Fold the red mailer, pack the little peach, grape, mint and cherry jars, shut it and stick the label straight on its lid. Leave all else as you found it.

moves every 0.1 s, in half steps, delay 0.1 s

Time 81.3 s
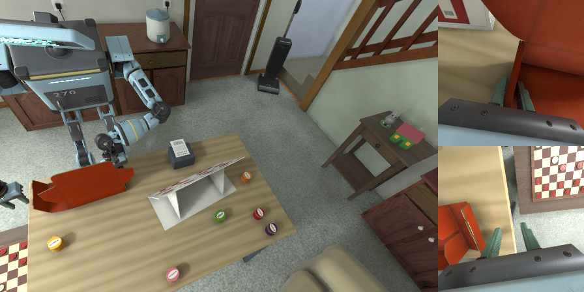C551 R331755348509599505413511451041e260695385 L422763390539582458414515451022e457714466

hold
L502528500
hold
R501502496
R501504496
R501504496
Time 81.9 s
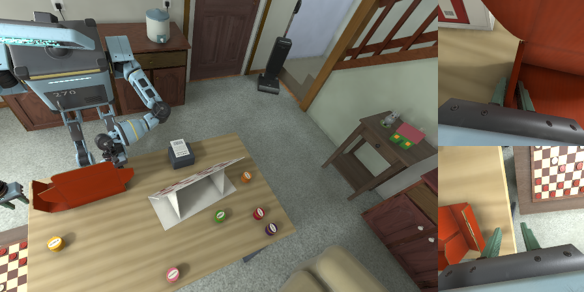C551 R331755347509599505414510451041e260695385 L422763390539582458414515451022e457714466

hold
hold
R492500508502504500500
R489500521502508500500
R517508525503506495500
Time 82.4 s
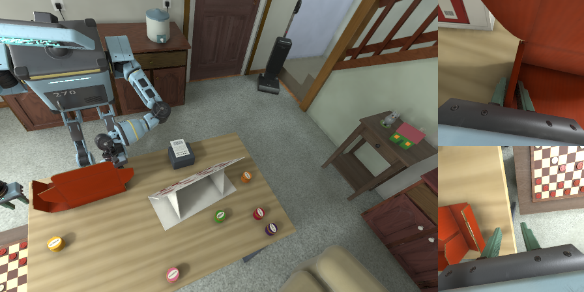C551 R330755348509599505413511452041e259695385 L422763390539582458414515451022e457714466

R552516526504502491500
R570508526503502481500
R572494523500504469500
R560490518503506454500
